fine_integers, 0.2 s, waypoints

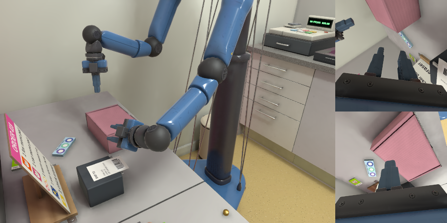R 556 -91 188, 9 19 -98, -90 43 0, 0. L 593 192 133, 29 -90 -33, 54 43 -73, 32. Base. Camera 814 923 608, -46 -76 -46, -86 51 0
55631,-9068,18817,-15803,25050,1676,0,59256,19189,13349,4232,21424,-13661,3200,0,0,0

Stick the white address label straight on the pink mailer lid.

55580,-9044,18733,-15810,25033,1628,8,57831,26368,13599,-1746,20362,-15649,3200,-7,4,1
